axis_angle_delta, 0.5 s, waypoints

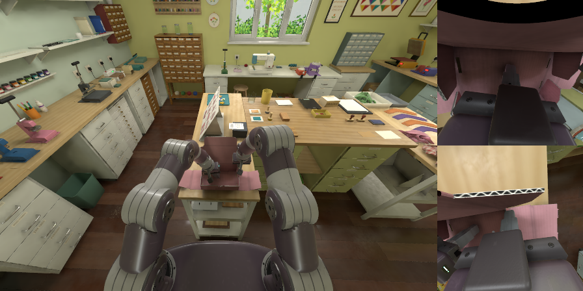R 565 -123 80, 32 0 -95, -3 -100 -1, 0. L 533 6 17, 15 -36 -92, -10 -93 35, 0. Base. Camera 21 0 769, 72 0 -70, 0 -100 0

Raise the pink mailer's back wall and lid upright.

right position: -1.0 0.1 -1.3; rotation: -0.15 0.99 0.02 0.8
left position: -0.1 0.0 -1.0; rotation: 0.96 -0.04 0.26 0.4
base: 0.0 0.0 0.0
